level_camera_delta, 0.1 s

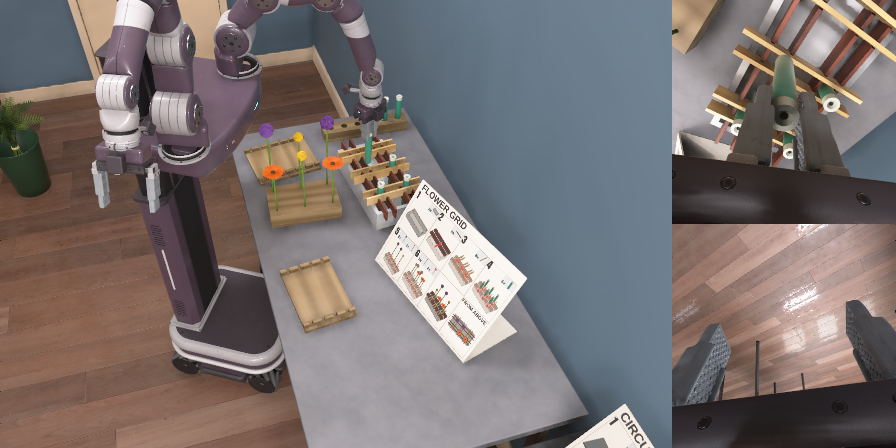R -418 867 888, -5 94 -35, 99 0 -12, 94. L 103 1200 1536, 0 100 1, 74 0 68, 20. Base. Camera 1442, 0 72 69, 100 0 0

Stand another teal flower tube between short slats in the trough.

R500500500500500500500 L500502486499505500490 B500500500
